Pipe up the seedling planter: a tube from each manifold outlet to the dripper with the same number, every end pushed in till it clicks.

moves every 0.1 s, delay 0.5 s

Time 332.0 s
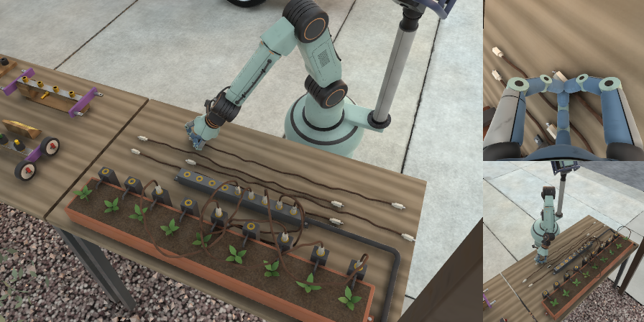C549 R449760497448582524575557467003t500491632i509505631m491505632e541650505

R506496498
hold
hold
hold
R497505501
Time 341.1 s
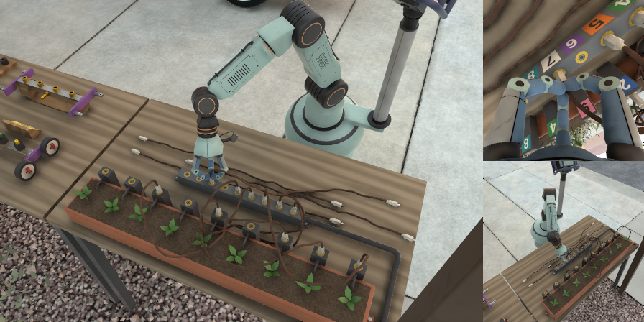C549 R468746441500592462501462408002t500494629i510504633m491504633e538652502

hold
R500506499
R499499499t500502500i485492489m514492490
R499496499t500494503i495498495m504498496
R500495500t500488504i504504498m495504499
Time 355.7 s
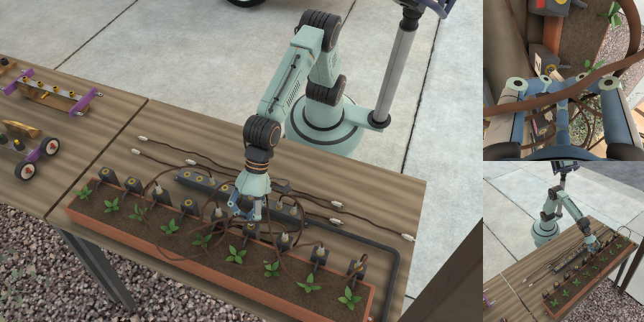C549 R497729391483586453436454439003t500492630i510503633m490503633e549652493

R509504503513498505500
R507504502509499503500
R503504501504500501500
R501504501
hold
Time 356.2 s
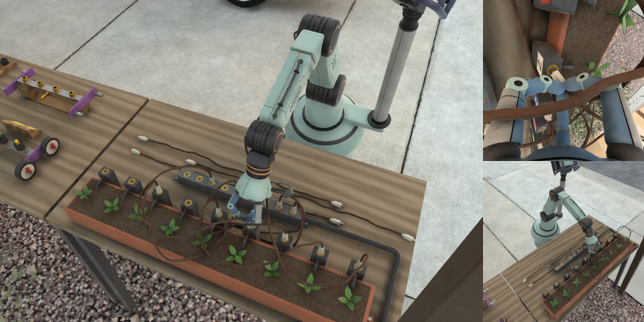C549 R497731391479590462438458434003t500493629i509504633m490504633e549653491

hold
hold
R501506501t500503499i488495492m512495492
R501508502t500506496i484492487m517492487
R501509502t500506496i483492487
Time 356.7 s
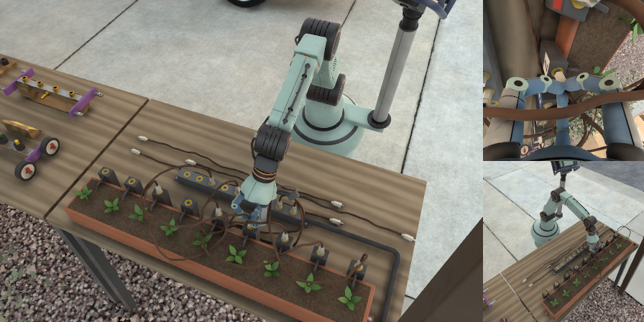C549 R499731392476593470441462429003t500493629i510504633m490504633e549655488

R501511501t500506496
R501512501
R501513501m518492486
R501512500
R500513500
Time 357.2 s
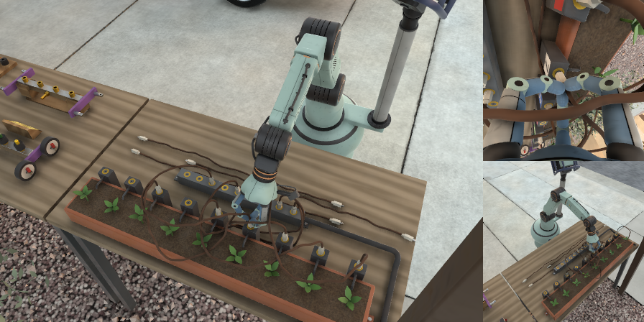C549 R499731392476592470441462429003t500493629i510504633m490504633e549655488

R500515501
R500516501
R500516500
hold
hold
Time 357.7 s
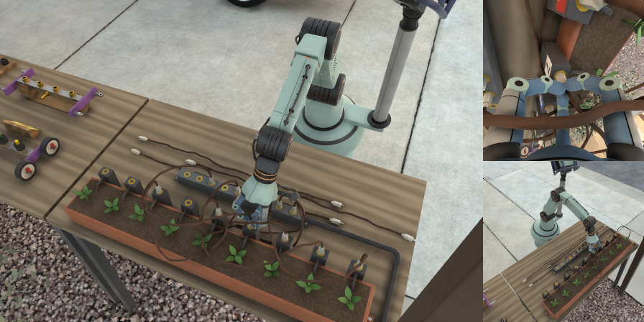C549 R500733392476592470441461429003t500494629i510505633m490505633e549655488

R499508500t500503498i485491489m516492489
R499501500t500497502i493496495m507496495
R500498500t500489504i503502499m497502499
R500496501t500487504i506505500m494505500
R501495502i507506500m493506500
R502495503i506504501
R503497504i502501501m498502501
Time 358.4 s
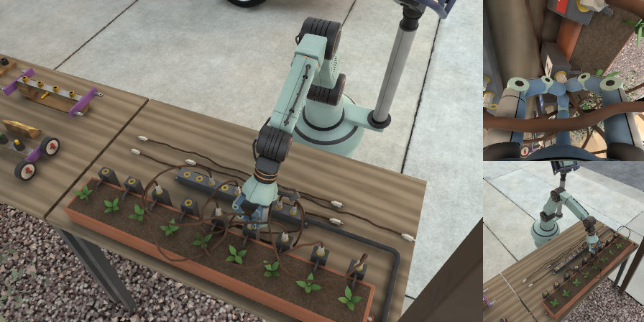C549 R500733392476592470441461429003t500494628i510506632m490505632e549655488

R503497504
R502498503
R501499501
hold
hold
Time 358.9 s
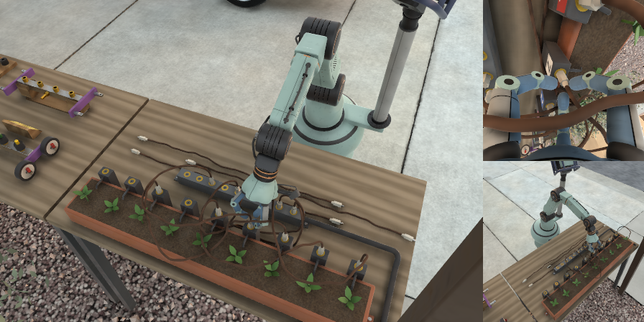C549 R500731393477593471441463429021t500481632i516510632m484509632e550654489

hold
hold
R503492503
R505482507501499500500
R506473512501497499500
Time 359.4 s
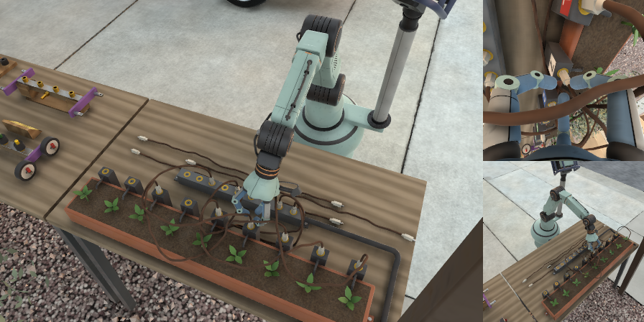C549 R501730394477593471441463429022t500481633i516510633m483510633e550653490

R504469517502494498500
R491472528506488497500
R476480538509483495500
R465490543510479495500
R459498544511477496500
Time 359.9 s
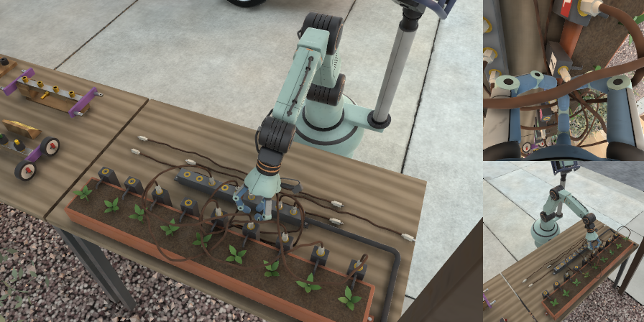C549 R502726396477593471441463428022t500481633i516510633m483510633e551652492

R457502544512477496500
R456504544512477497500
R457505543512478499500
R457505543512478500500
R457506543512477501500
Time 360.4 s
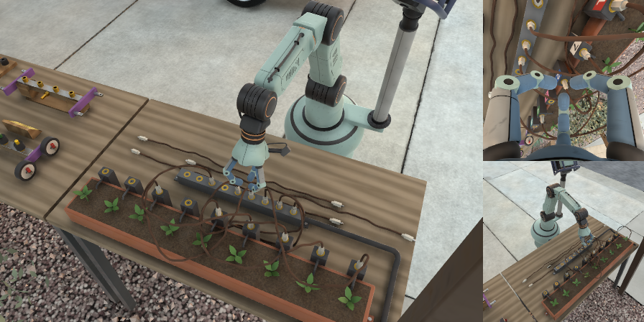C549 R495714413490597477460475412022t500481633i516510633m484510633e550649499

R456508543513477502500
R456509541512477503500
R455510541512477504500
R455512541512477506500
R456513539511477507500
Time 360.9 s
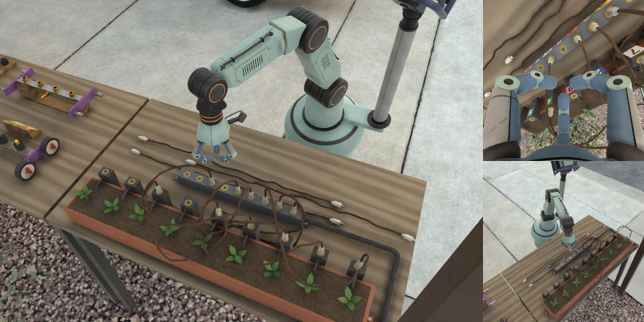C549 R473715438500600496501496400022t500481633i516510633m484510633e539654497

R456514539510477507500
R455514539509477508500
R455515539509477509500
R457516538508477510500
R457520537507477511500
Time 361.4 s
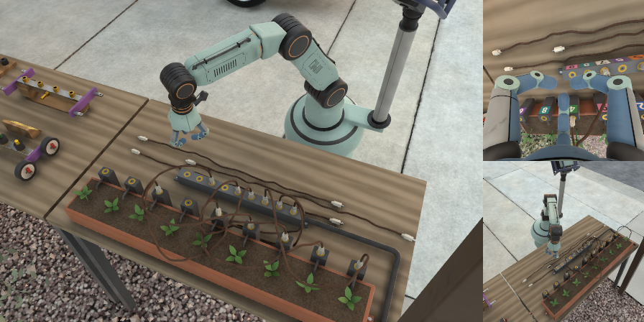C549 R450720462493598517542518411022t500481633i516510633m484510633e529658497

R461523533506478511500
R469529526505480510500
R478533518504483509500
R486532509502487507500
R492529503501491505500
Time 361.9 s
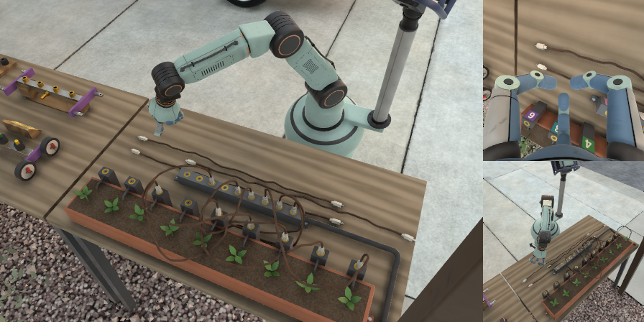C549 R426728485470592525571539442022t500481633i516510633m484510633e524659502

R496522501500494503500
R498515500500497502500
R499509501
hold
R500500500
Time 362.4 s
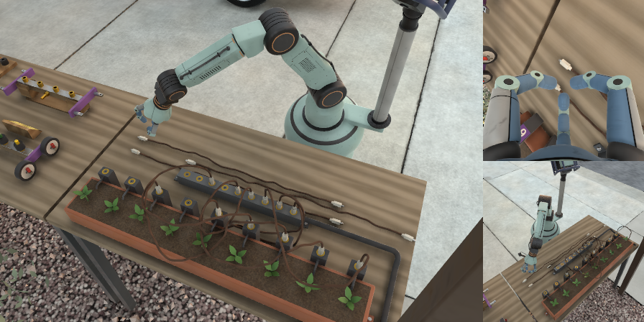C549 R411743498449584519579555472022t500481633i516510633m484510633e522659505

hold
R499501500
R496506501
R493511502500501500500
R490516503500502500500
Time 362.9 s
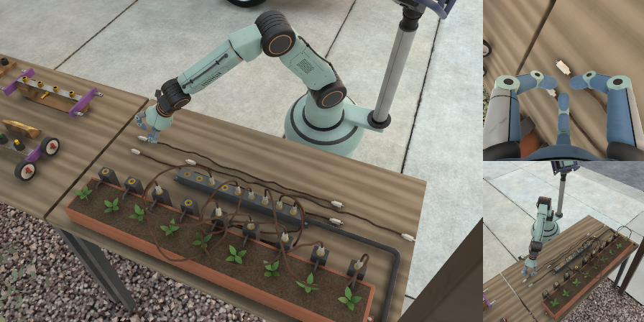C549 R409750498445582517578557476022t500481633i516510633m484510633e520660505

R488520504
R488519504500501500500
R490516503
R494512501
R498508500
R500505500
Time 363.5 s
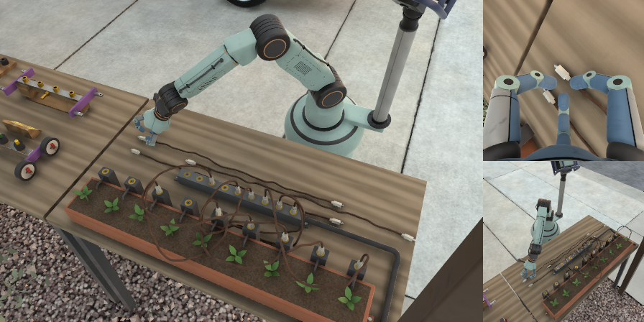C549 R406755499446582518578557475022t500481633i516510633m484510633e516663505

hold
Ri500501500
hold
Rt500506500i495499500m504499501
Rt500505500
